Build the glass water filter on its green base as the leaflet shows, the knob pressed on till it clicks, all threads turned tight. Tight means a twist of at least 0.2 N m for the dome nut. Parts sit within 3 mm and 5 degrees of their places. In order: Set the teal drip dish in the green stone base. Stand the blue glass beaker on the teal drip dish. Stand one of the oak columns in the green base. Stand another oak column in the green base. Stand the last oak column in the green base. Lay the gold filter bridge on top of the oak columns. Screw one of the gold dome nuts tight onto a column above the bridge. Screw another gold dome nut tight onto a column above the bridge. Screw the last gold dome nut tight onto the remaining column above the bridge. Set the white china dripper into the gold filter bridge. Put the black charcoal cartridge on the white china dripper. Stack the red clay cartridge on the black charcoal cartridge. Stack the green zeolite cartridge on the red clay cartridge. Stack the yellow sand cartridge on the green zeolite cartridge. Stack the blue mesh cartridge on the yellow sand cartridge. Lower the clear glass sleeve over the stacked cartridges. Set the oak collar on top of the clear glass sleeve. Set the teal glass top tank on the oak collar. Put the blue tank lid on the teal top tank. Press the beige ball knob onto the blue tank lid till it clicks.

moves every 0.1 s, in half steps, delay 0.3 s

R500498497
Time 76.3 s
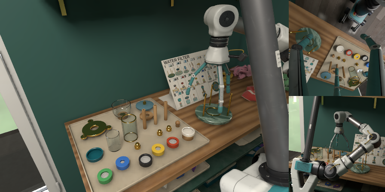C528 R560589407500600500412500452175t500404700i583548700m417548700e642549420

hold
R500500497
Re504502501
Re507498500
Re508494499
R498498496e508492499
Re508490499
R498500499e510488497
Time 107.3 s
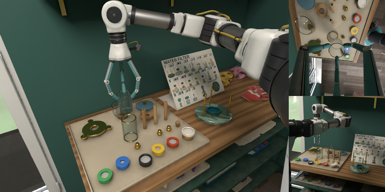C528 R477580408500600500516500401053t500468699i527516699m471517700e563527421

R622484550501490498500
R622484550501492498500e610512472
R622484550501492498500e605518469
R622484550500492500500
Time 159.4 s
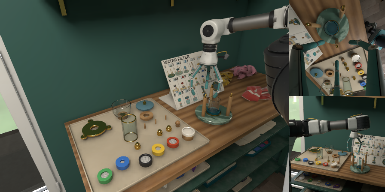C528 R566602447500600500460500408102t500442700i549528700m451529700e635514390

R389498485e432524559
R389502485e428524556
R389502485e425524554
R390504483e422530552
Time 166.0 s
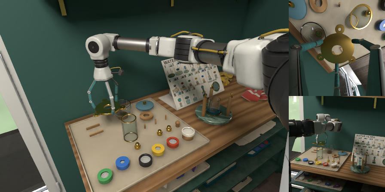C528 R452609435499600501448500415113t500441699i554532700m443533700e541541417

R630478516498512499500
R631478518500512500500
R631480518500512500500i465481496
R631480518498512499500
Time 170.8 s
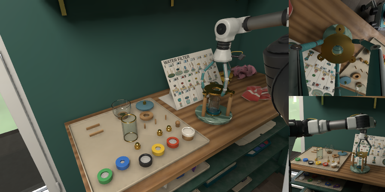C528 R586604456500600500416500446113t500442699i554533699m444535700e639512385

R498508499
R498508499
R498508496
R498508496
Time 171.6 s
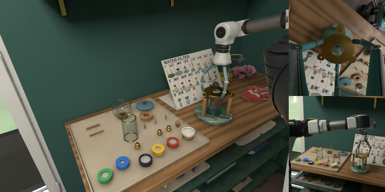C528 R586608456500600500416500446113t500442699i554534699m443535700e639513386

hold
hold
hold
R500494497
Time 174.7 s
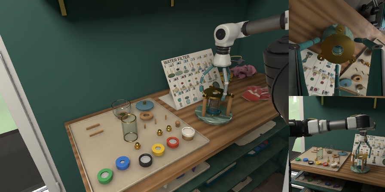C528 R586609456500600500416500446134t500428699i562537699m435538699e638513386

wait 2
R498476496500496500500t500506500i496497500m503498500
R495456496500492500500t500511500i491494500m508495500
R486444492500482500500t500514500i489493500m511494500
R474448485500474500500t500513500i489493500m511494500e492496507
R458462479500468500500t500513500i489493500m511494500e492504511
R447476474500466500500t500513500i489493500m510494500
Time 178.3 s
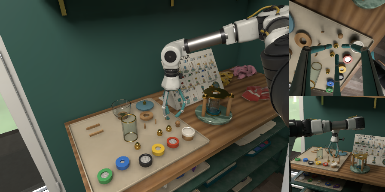C528 R523623427500600500542500409039t500474700i522513700m478513700e607523412

hold
hold
hold
hold
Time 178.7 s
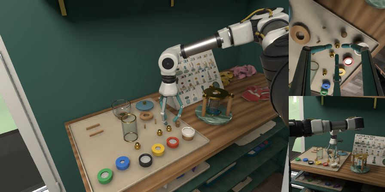C528 R520628426500600500549500413039t500474700i522513700m478513700e604525413

hold
R505498496
hold
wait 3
R501514498
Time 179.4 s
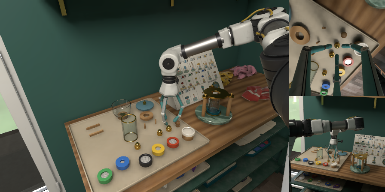C528 R521628426500600500549500413039t500474700i522513700m478513700e604524413

R501530498498500499500
R502546497
R500550497t500504500i497498500m503498500
R501544496t500506500i495497500m505497500
R502532497t500506500
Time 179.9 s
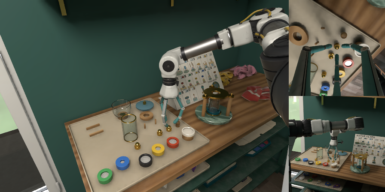C528 R521631426500600500549500413039t500474700i522513700m478513700e603525413

R501516498t500506500i495497500m505497500
Rt500506500i495497500m505497500
Rt500506500i495497500m505497500
Rt500503499i496498499m504497499
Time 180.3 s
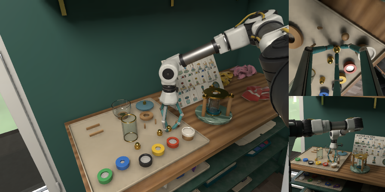C528 R521639426500600499549499413028t500480700i518510700m482510700e600526415

Rt500507497i491495496m510495496
Rt500511496i486492494m515492494
Rt500512496i485492494m516491494
R502494497500498500500t500511496m515491494
R514478501502490501500
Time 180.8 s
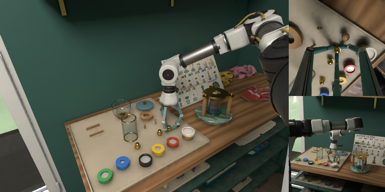C528 R521639426500600500549499413023t500483700i516509700m484509700e600527415

R529458504502480501500
R548434509500468500500t500510497m514491494e556478474
R559420511500462500500
R562416514500458500500
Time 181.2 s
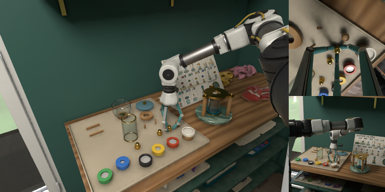C528 R522639426500600500551499414022t500484699i515508699m485509700e601526414

R566416514500456500500
R571420515500456500500
R575422516500456500500e569472451
R579428518500456500500t500509497i485494494m515491494e564480450
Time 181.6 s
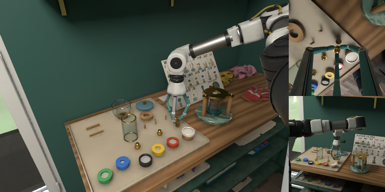C528 R531627428500600500568500427022t500484699i515508699m484509700e612521409

R581430518500456500500
R586438519498456499500
R587442520498456499500
R590448519500456500500
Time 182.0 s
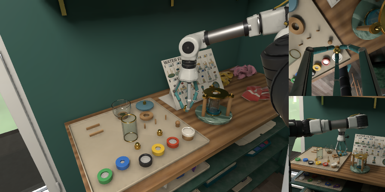C528 R543613432500600500585500447022t500484699i515509699m484509699e624516400

R593452522500456500500e549494447
R596460521500456500500e545500449
R598466523500456500500e540502453
R599472524501456498500e536502455
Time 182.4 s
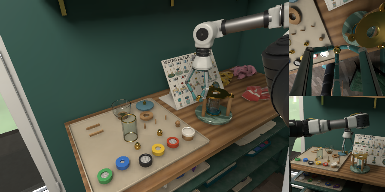C528 R559603436500600500596500472022t500484699i515509699m484509699e634512390

R599476524501456498500
R601484525501456498500
R599490524500456500500
R589504521500458500500i486493495m516492494
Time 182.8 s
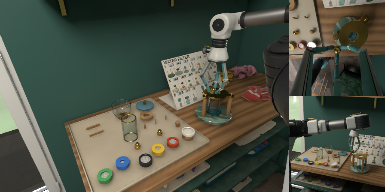C528 R576597440499600500600501498022t500484699i515509699m484509699e643511380

R574518518500464500500e514524485
R547528510501472498500
R524530505501482498500
R504520501
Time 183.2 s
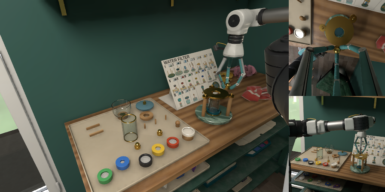C528 R594596444499600500597501525022t500484699i515509699m484509699e648512373

R498510499
hold
hold
hold
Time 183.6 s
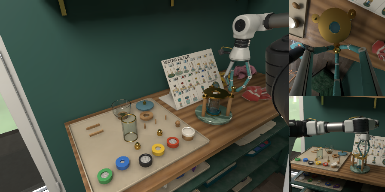C528 R600601446500600500593500537022t500484699i515509699m484509699e649515371

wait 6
R496498499
R494498498
hold
hold
hold
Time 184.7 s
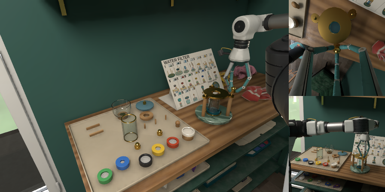C528 R600601446500600500593500537022t500484699i515509699m484509699e649515371

hold
R497498498
R496500499
R496504499
R496508499
R497510498t500509498i485494495m516492494
R497512498
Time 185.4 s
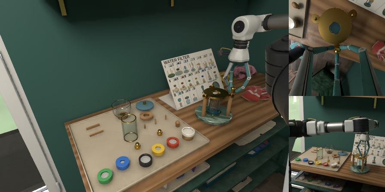C528 R600602446500600500593500537022t500484699i515509699m484509699e649515372

R497512498
R497510498
R497506498
hold
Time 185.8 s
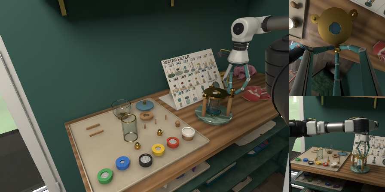C528 R600604446500600500593500537022t500484699i515509699m485509699e649515372

hold
R497498498500526500500
R498498499500554500500e494504511
R498498499500586500500
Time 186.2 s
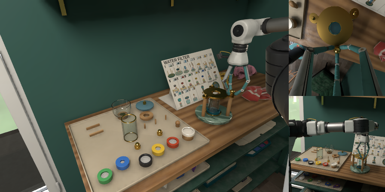C528 R600605446500600500593500537022t500484699i515510699m485510699e649516372

R497498500500608500500m515489494
R497498500500622500500e492492511
R497498500500626500500
R498498499500626500500
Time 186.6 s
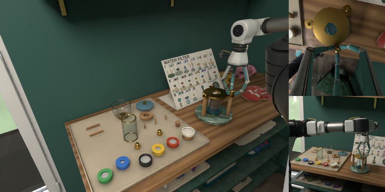C528 R600605446500600500599500511022t500484699i515509699m485511699e649515372

R498498499500626500500e492490511
R498498499500628500500
R498498499500628500500
R498498499498628499500e489484512
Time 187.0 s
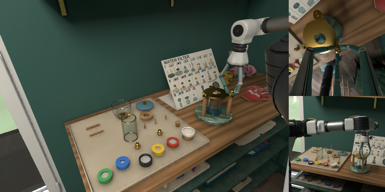C528 R600605446500600500581500441022t500484699i515509699m485511699e648512373

R498498499498626499500i484495495m514488494
R498498499500626500500
R500498497500626500500e487482510
R498498496500628500500
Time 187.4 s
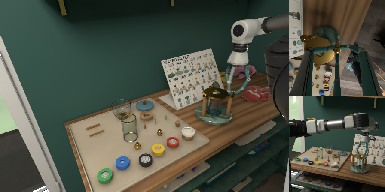C528 R600605447500600500516500401022t500484699i515509699m485510699e647508373

R497498498500628500500e486484512
R497498498500628500500
R497498498500626500500e485482514
R498498496498626499500
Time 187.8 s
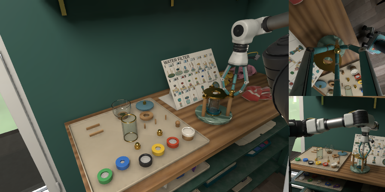C528 R600605446500600500443500418022t500484699i515509699m485510699e645504373

R497498498498626499500
R497498498500628500500e479474515
R497498498500624500500
R498498496500610500500
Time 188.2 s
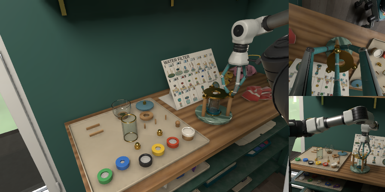C528 R600605446500600500402500481022t500484699i515509699m485509699e643499374

R498498496500590500500e483484512
R497498498500556500500
R500498497500528500500
hold
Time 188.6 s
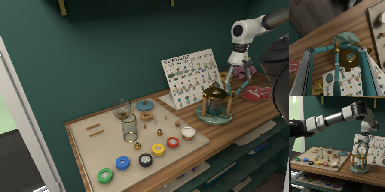C528 R600605446500600500415500552022t500484699i515509699m485509699e640493375

hold
hold
R498498499500502500500t500507498i489496497m511493496
R498498499500500500500t500502499i496498499m504497499
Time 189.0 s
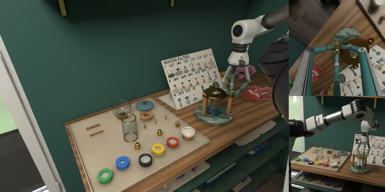C528 R600605446500600500430500572022t500484699i514509699m484509699e638491375

R498498499500476500500t500499500i501500500m499500500
R498498499500446500500t500499500i501501500m499500500
R498498499500412500500t500498500i501501500m498501500e515536504
R498498499500390500500t500498500i502501500
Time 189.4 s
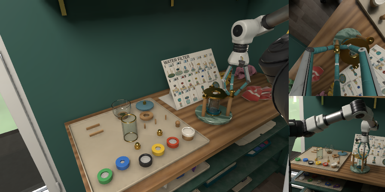C528 R600605446500600499430500572023t500483699i515509699m484510700e638491375

R498498499502376501500t500494500i504502500m496503500
R498498499502370501500i503501500m498502500e518544503
R498498499500368500500t500497500i502501500m498501500
R497498500501368498500i501500500e512544507
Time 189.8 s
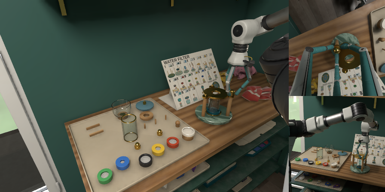C528 R600606446500600499403500526028t500480700i517511699m482510700e641495375

R497498500501370498500
R496496499500370500500
R497496498500370500500e508536506
R497496498500368500500
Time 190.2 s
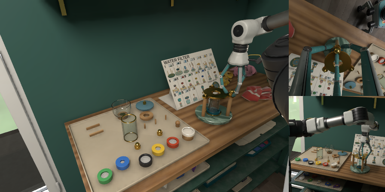C528 R600606447500600500414500449035t500476700i520512700m479512700e644501374

R496498499502368501500
R496498499500368500500e505532506
R496498499500370500500
R497496498500370500500e502530507
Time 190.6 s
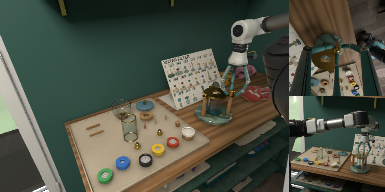C528 R600606446500600500476500403035t500476700i520512700m479512700e646506373

R497496498500370500500
R498496496502368501500e504530505
R498498496502368501500
R497498498502368501500e504530505
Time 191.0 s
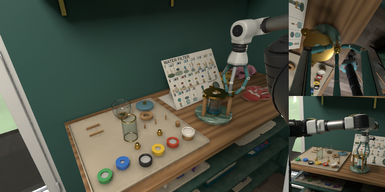C528 R600606447500600499553500415035t500476700i520512700m479512700e647510373

R498498496500368500500
R495498496500368500500
R498498496500370500500e498518506
R498498496500370500500
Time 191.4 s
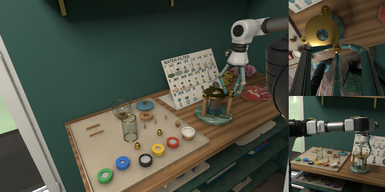C528 R600605446500600500598500479035t500476700i520512700m479512700e649514372

R500496497500370500500e501526506
R500496497500368500500
R500496497500368500500
R500498497500372500500t500503500i498498500m503498500e498516506
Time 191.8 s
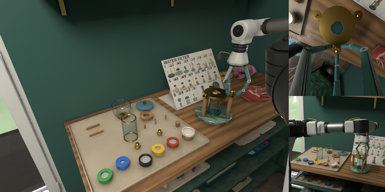C528 R600606446500600499584500555035t500476700i520512700m479512700e649517372

R498498496500386500500t500505500i496497500m505497500
R498498499500408500500t500505500i496497500
R498496499500440500500t500504499i495497499m505497499
R498496499500472500500t500514495i482490493m518490493
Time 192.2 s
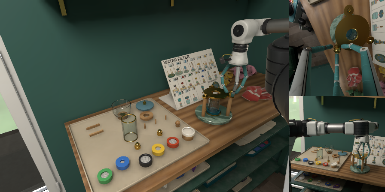C528 R600605446500600499520501598032t500478700i519511700m481511700e650519372

R497498498500516500500t500522491i471483486m529483486e497508508
R497498498500556500500t500514495i480488491m521489491
R495496496500592500500t500514495i479488491m521488491
R494496498500616500500t500517494i474486489m525485489e494494508
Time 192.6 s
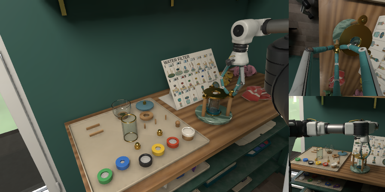C528 R600605446500600499487501599022t500484698i515509699m485508699e650520372

R494496498501628498500t500519493i472485488m527484488
R496496499501632498500m527484487e494494508
R496496499500634500500i473485488
R496496499500634500500e494498511
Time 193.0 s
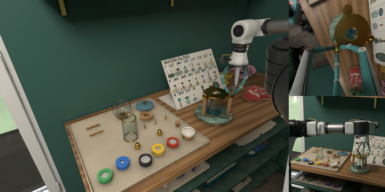C528 R600606446500600499541501591021t500485698i515509699m485508699e649519372

R497496500500634500500
R497496500500634500500
R497496500500634500500e492490511
R497496500500634500500
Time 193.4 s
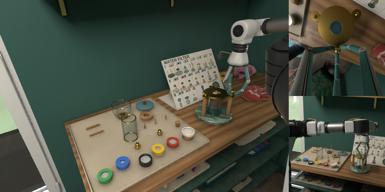C528 R600606446500600500594500533020t500485698i515509699m485508699e649517372

R497496500500634500500
R498496499501634498500e490486510
R498496499500634497500
R498496499500634500500
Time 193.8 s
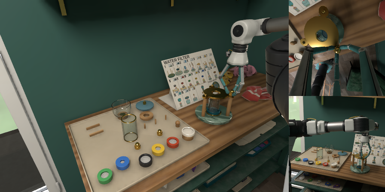C528 R600606446500600500589500454020t500485698i515509699m485508699e648514373

R498496499500632500500e490484510
R500496497500632500500
R500496497500634500500e490486510
R500496497500634500500i471485487
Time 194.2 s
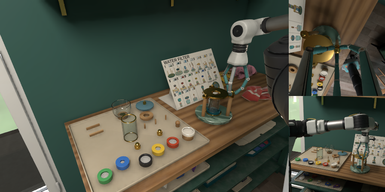C528 R600606447500600500528500404020t500485698i515509699m485509699e647510373

R500496497500634500500e487480510
R500496497500634500500
R498496496498634499500e485478514
R498496496498634499500
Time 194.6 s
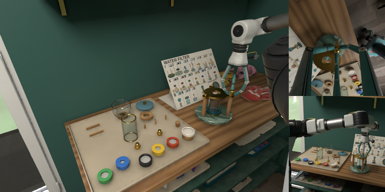C528 R600606447500600500450500414020t500485698i515508699m485508699e646506373

R498496496500634500500e483478512
R498496496500634500500
R496496495500634500500e480474513
R496496495500630500500m528484487
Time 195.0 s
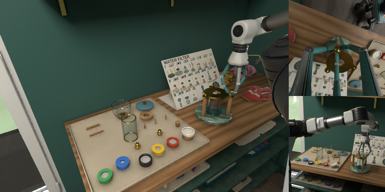C528 R600606446500600499403500477020t500485698i515509699m485508699e644501374

R495496496500614500500e479476515
R497496498500594500500
R497496498500560500500
hold
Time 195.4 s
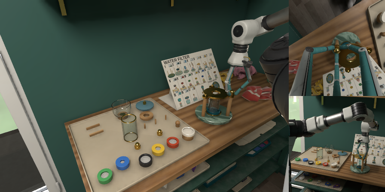C528 R600606446500600500416500554020t500485698i515509699m485508699e641494374

hold
hold
hold
R497496498500502500500t500509497i485492495m515492495
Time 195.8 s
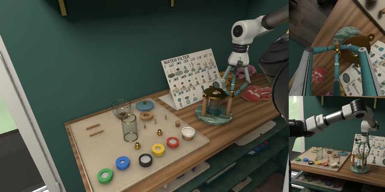C528 R600606446500600500439500579020t500485698i515509699m485508699e638490375

R497496498500500500500t500501500i500500501m500500501
R497496498500476500500t500499500i501501500m499500500
R497496498500446500500t500499500i501501500m499501500e510530507
R498498499500412500500t500498499i502501499m499501499
R500498500500386500500t500498499m499502499e519546504
